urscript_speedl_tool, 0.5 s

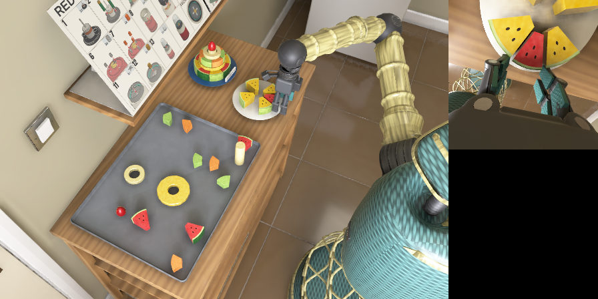R 217 1132 934, 1 100 0, 42 -1 91, 59. Camera 2036, 1 84 54, 100 -1 0

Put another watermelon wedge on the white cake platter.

speedl(in_tool([-0.001, -0.001, -0.021, 0.00, 0.00, 0.00]), a=5)
rq_move(106)
